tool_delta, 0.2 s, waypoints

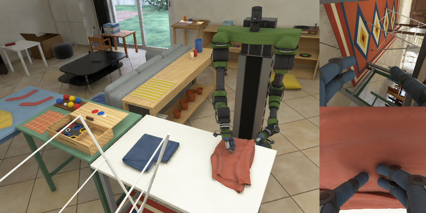R 351 1046 1139, 29 94 -18, 41 5 91, 12, tips 0 -15 146, 12 14 147, -12 14 146. L 561 1216 1300, -66 53 -53, -41 -85 -34, 52, tips 0 35 145, 12 -34 147, -12 -34 146. Base. Camera 1852, -5 52 85, 100 9 0

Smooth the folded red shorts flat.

R501500501500500500501t500500500i500500500m500500500 L500480512500500500501t500500500i500500500m500500500 B500500500
